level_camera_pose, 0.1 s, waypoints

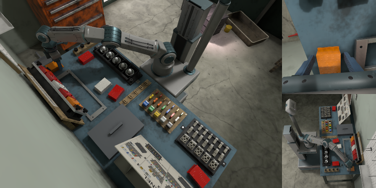R -499 849 659, -10 99 -9, 66 0 -75, 78. Base. Camera 873, 4 88 47, 100 -5 0
R375712415490599491566500425078 B500500500

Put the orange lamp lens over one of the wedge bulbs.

R375712415490599491567500426037
